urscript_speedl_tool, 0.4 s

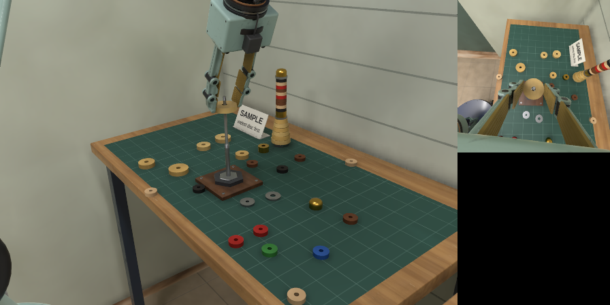R -22 308 973, -21 90 37, 87 0 50, 58. Camera 1343, -2 42 91, 100 4 0

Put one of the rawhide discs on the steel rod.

speedl(in_tool([-0.078, 0.000, 0.165, 0.00, 0.00, 0.00]), a=5)
rq_move(179)
